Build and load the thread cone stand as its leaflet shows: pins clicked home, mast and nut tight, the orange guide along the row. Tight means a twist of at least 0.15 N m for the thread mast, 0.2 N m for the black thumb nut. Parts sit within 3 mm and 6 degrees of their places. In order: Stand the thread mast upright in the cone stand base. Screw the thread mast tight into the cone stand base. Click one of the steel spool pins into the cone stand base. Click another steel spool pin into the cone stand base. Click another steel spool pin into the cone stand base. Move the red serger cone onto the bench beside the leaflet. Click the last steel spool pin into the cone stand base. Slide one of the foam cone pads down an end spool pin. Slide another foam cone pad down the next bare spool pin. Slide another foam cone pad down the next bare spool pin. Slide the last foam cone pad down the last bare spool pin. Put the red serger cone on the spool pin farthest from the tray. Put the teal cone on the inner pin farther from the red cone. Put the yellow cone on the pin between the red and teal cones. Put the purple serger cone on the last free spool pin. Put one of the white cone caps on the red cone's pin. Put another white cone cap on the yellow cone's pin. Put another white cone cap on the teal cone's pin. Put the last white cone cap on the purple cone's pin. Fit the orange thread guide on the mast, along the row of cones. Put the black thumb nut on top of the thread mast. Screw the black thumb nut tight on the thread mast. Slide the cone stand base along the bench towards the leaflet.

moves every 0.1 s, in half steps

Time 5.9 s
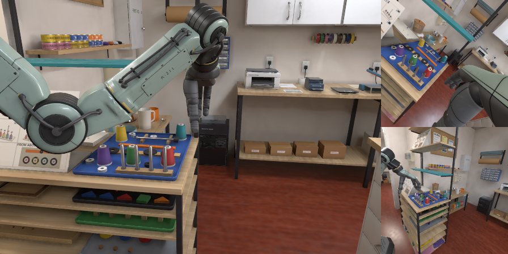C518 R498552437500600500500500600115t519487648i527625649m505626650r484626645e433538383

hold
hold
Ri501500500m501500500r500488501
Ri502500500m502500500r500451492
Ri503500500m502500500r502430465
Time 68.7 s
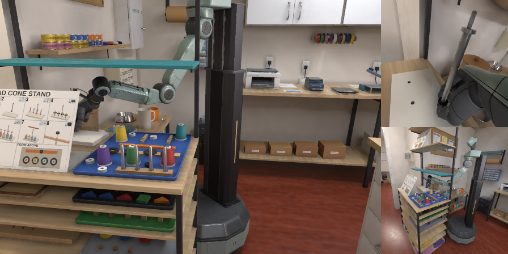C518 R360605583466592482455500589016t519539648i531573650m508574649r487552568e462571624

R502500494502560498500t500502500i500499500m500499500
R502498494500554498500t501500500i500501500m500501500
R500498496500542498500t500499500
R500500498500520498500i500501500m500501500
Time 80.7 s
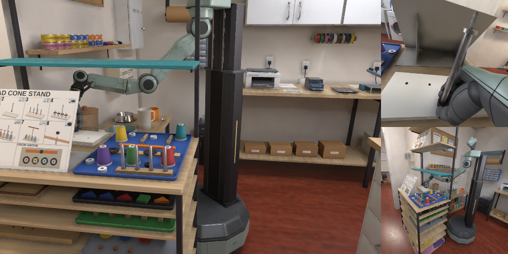C518 R359605584530593479443500418021t520536649i531576651m508577649r487548580e439562645

R502498500500502500500t500501500i500498499m500499500
R504500504500538500500t500507498i499494498m500495499r500500498
R506500504498554500500t501513496i499491498m499493498r500500496
R506500502500562500500t502516495i498490497m499492497
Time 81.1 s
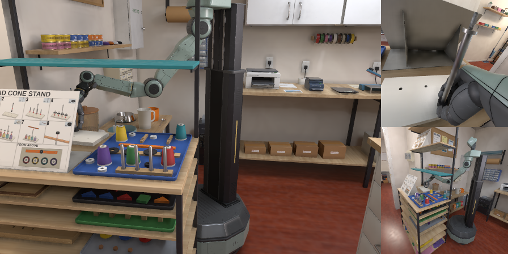C518 R359605584523593471422500437018t518539648i531575650m508576649r487548577e446568646

R506500502500566498500r500500496
R506500502500566500500i498490497m500492497r500500497
R506500502500566500500r500500497
R506498500500564500500t503515495r500501497
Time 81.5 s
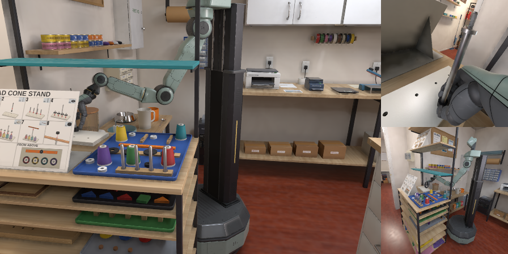C518 R360605584507593463401500483017t519539648i531575650m508575649r487548573e460578645

R506498500500564500500
R506498500500564500500r500501497
R506498498500562500500
R506498498502562500500t503515496r500501497
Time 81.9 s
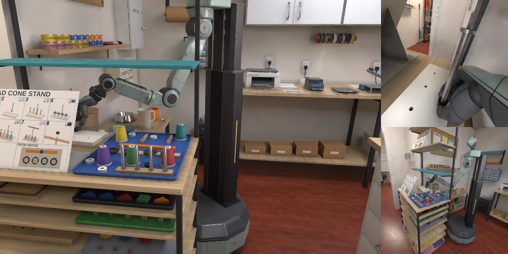C518 R360605583488592464405500531017t519539648i531574650m508575649r487550569e468580641

R506498498502564500500
R504498496502566500500
R504498496500570500500r500502499
R504498494500572498500
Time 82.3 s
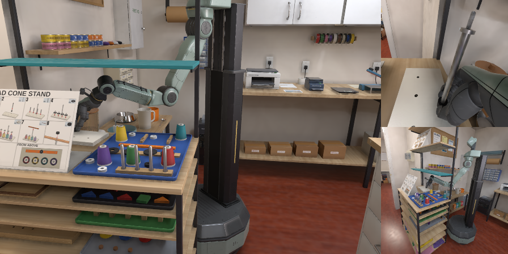C518 R360605583472592474433501575017t519538648i531574650m508574649r487552567e466577631

R504500494502572498500
R502500494502568498500t502510497i499494498m500496498
R502498494500560498500t500502500i500499500m500499500r500499500
R502498494500552498500t500499500i500501500m500501500
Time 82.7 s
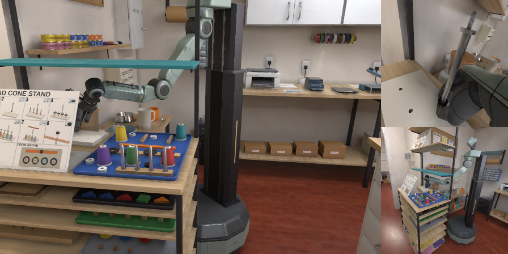C518 R360605583463592491477501597019t519537649i531575650m508575649r487552567e457565617

Ri500501500
R500500502502486500500t501499500i500501500m500501500
R500500504500456500500i500501500
R500498506500442500500t500496500i500504500m500504500
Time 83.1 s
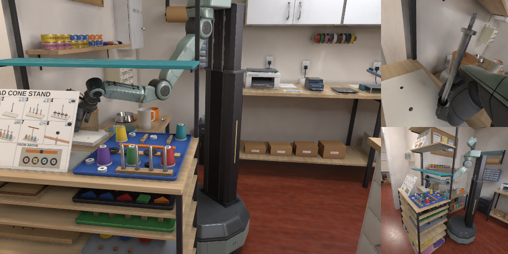C518 R361605582465593486464500593022t519536649i531577650m508576649r487551567e458565618

R496500506500434500500t500496500i500505500m500506500r500498505
R496500506500428500500m500504500r500499506
R496500506498428502500t500498500r500500508
R498498506498430502500r500499507
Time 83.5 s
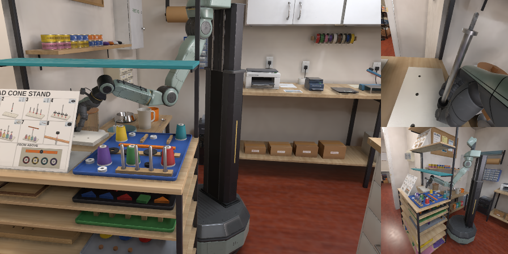C518 R360605583478593471421500561031t519532648i531581650m508581649r487550575e466577631

R496498504498432502500r500499506
R494500502498434502500r500499503
R494500502498436500500
R496500504500438500500r500500501
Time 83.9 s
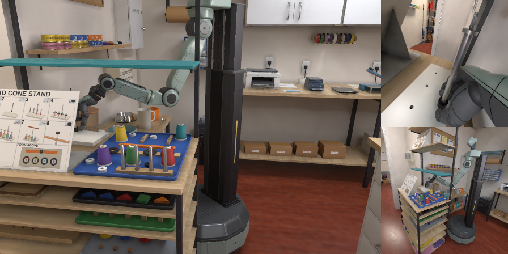C518 R360605583492593464402500521031t519531648i531581650m508581649r487549579e467580641

R494498502498438500500
R494500500498438500500
R494500500498436500500
R494500500498434500500i500498499
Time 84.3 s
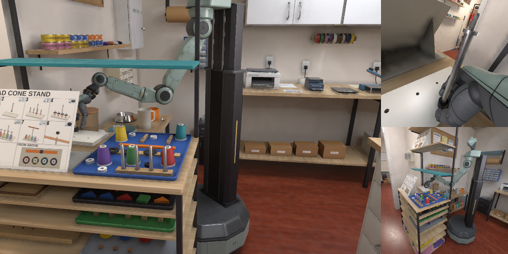C518 R360605583510593464404500473031t519531648i531581650m508581649r487549580e460577645

R494500500500434500500t500504500i500495500m500497501
R492498499500432498500i500495500m500494501
R494500496498436498500t500504500i500495500m500496500
R496500496498444498500t500504500i500494500m500501500
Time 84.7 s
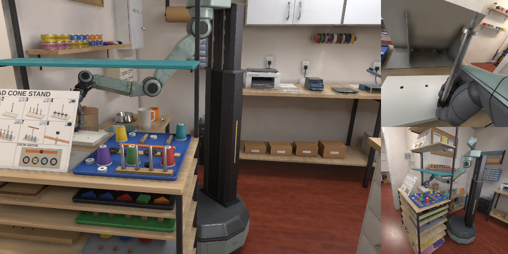C518 R359605584526593474429500430022t519535648i531576650m508576650r487549580e444567646

R498500498500450498500t500504500m500502500
R500498500500484500500t500501500i499500500
R502498502500528500500t500504499i499497499m500497500r500500499
R506500504500550500500t501511496i498493497m499494498r500500496
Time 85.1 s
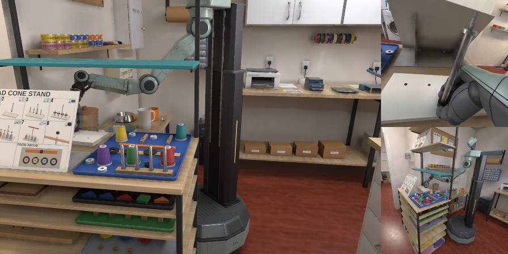C518 R359605583528593475433500426019t519537648i531574650m508577650r487549579e440563645

R506500504500560500500t502517495i498490497m499492497
R504500504500566500500t502515496m499492497r500500496
R504500504500568500500i499490497m500491497r500500497
R506500504500566500500r500500497
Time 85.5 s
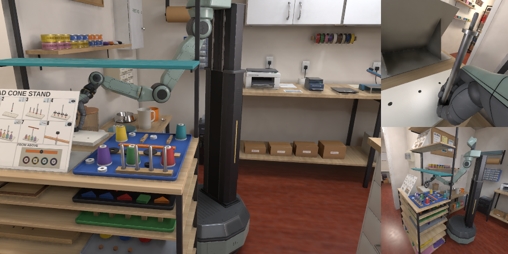C518 R360605583515593466408500461017t519539648i531574650m508576649r487549574e456575646

R506500502500564500500r500500497
R506500500500562500500r500501497
R506498500500562502500
R506498500500562502500r500501497
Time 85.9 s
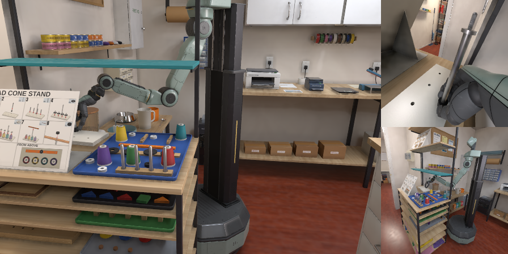C518 R360605583494592462401500515016t519539648i532573650m508576649r487550571e466580642

R506498500500562500500
R506498498500564498500
R504498498502564498500r500501498
R504500498502566500500
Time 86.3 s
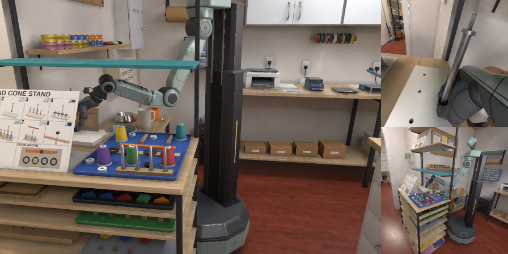C518 R360605583478593470420500560016t519539648i531573650m508575649r487551568e468578635

R504500496500570500500
R504500496500572498500
R504500496502570498500t502512497i498493498m500494498
R502500496502564500500t501505499i499497499m500498499
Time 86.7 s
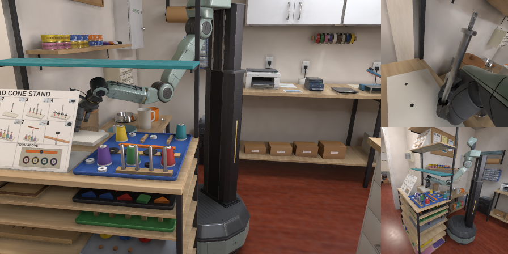C518 R360605583465593486463500593017t519538648i531573650m508575649r487551567e461569621

R502500496500556500500t500500499i500501500m500501500
R502500496500546498500t500500499
R502500498500526498500t500499500i500501500m500501500
Ri500501500m500501500
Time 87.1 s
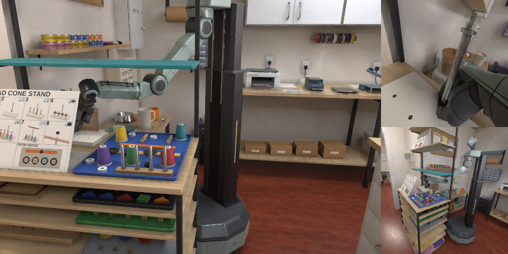C518 R360605582462593496490500599020t519536648i532575650m508576649r487551567e453558612

Rt500498500i500502499m500503500
R500498500t500495500i500507499m500507500r500499503
R500500500500500500500i499507499r500499506
Ri499505500m500503500r500499506
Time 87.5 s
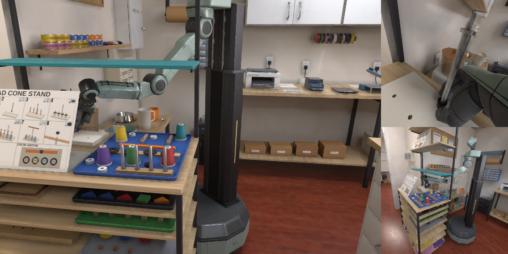C518 R361605582463593496490500599031t519532648i531582649m508583649r487550572e453558612

R498500500500486500500i499500501m500499501r500499507
R498498502500466500500r500499506
R500498506500452500500r500499505
R498500506498442500500m500499500
